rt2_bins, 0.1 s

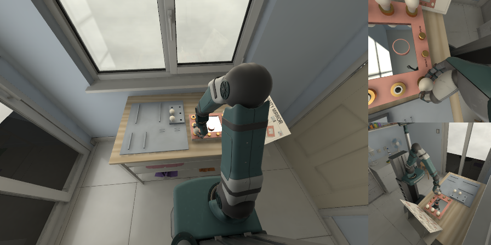R 477 41 841, 47 37 -80, -64 -49 -60, 37, tips 15 21 124, 24 73 126, 6 73 125. Base. Head -5 52. Camera 15 166 1528, 61 -6 -79, -9 -100 0

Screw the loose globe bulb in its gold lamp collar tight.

0 128 128 128 128 128 172 143 128 128 128 128 128 128 128 128 128 128 128 128 128 128
